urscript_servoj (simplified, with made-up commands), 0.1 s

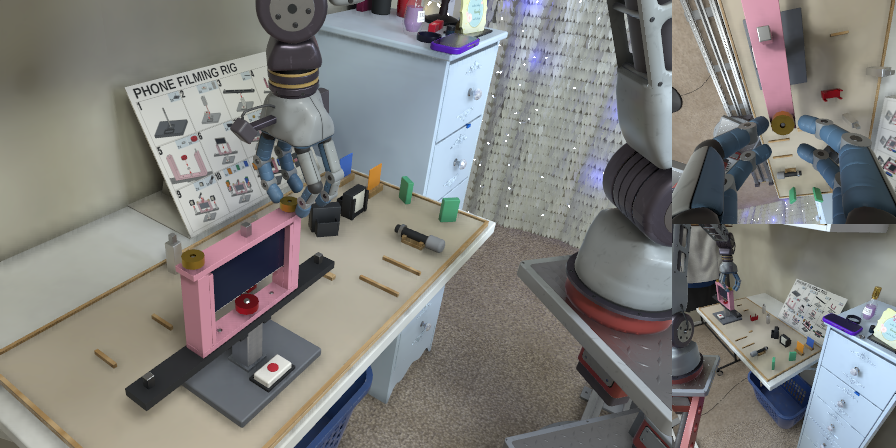R joints 11 21 101 -4 63 51, 775 -115 1069, -9 -5 -99, 50 -87 0, 31, tips 18 -24 146, 18 24 146, -18 23 146, -18 -23 147. Torso joints 420. Base. Camera 940 519 1429, -28 -80 -52, -96 28 7
servoj([0.1938, 0.3663, 1.7552, -0.0780, 1.1025, 0.8919])
rq_move(191)
set_thumb([0.018, -0.024, 0.146])
set_index([0.018, 0.024, 0.146])
set_middle([-0.018, 0.023, 0.146])
set_ring([-0.018, -0.023, 0.147])
set_torso([0.420])
set_base([0.000, 0.000, 0.0000])

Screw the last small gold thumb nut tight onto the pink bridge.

servoj([0.1921, 0.3645, 1.7579, -0.0900, 1.0920, 0.7643])
rq_move(192)
set_base([0.000, 0.000, -0.0002])
